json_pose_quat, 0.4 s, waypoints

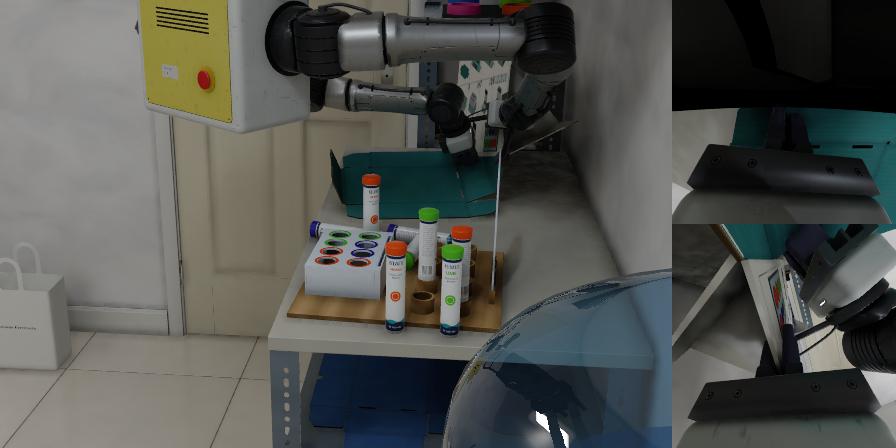R 603 -211 1040, 54 75 -38, -77 62 12, 3. L 608 -139 927, 47 -10 -87, -73 -61 -32, 4. Base. Camera -1097 -1389 1528, 67 66 -34, 70 -71 0
{"right": {"position": [0.603, -0.211, 1.040], "rotation": [0.477, -0.327, 0.764, 0.285], "gripper": 0.003}, "left": {"position": [0.608, -0.139, 0.927], "rotation": [0.064, -0.863, 0.439, -0.242], "gripper": 0.004}, "base": [0.000, 0.000, 0.000]}

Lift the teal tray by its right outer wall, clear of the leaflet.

{"right": {"position": [0.600, -0.216, 1.036], "rotation": [0.479, -0.318, 0.767, 0.286], "gripper": 0.000}, "left": {"position": [0.614, -0.134, 0.930], "rotation": [0.034, -0.902, 0.350, -0.250], "gripper": 0.005}}
